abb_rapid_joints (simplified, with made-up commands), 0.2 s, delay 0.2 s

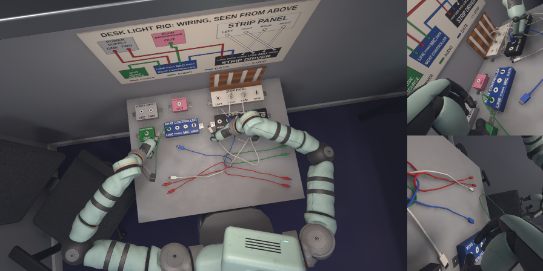R joints 80 41 -52 94 113 -74 -38, 541 14 101, 36 16 -92, -40 92 0, 10, tips 14 23 90, 15 56 92, 5 36 62. L joints 66 94 -39 121 109 -69 40, 501 276 173, 0 0 -100, -88 47 0, 11, tips 14 -23 91, 14 -57 91, 5 -36 62. Torso joints 162. Base. Camera 358 86 1150, 17 -1 -99, -15 -99 -2
T_ROB_R: MoveAbsJ [80.0,40.9,-51.9,94.2,113.1,-73.9,-38.1], v10, fine, tool0;
T_ROB_R: g_MoveTo 10.3;
T_ROB_R: Set_thumb [14.4,23.1,90.4];
T_ROB_R: Set_index [14.6,55.7,91.5];
T_ROB_R: Set_middle [5.0,36.4,61.9];
T_ROB_L: MoveAbsJ [65.7,94.5,-39.3,120.6,109.3,-69.3,39.7], v10, fine, tool0;
T_ROB_L: g_MoveTo 11.4;
T_ROB_L: Set_thumb [14.3,-22.5,90.8];
T_ROB_L: Set_index [14.3,-56.6,91.3];
T_ROB_L: Set_middle [5.3,-36.5,62.4];
Set_torso [161.9];
Set_base [0.0,0.0,0.0];

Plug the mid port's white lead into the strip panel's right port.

T_ROB_R: MoveAbsJ [83.0,35.6,-56.9,82.3,125.8,-83.4,-36.9], v300, fine, tool0;
T_ROB_R: g_MoveTo 10.7;
T_ROB_R: Set_thumb [14.7,22.9,90.8];
T_ROB_R: Set_index [14.8,55.6,91.5];
T_ROB_R: Set_middle [5.1,36.4,62.3];
T_ROB_L: MoveAbsJ [65.7,94.5,-39.2,120.6,109.3,-69.3,39.7], v10, fine, tool0;
T_ROB_L: g_MoveTo 11.0;
T_ROB_L: Set_thumb [15.0,-22.6,90.9];
T_ROB_L: Set_index [14.3,-55.8,91.4];
T_ROB_L: Set_middle [5.3,-36.5,62.3];
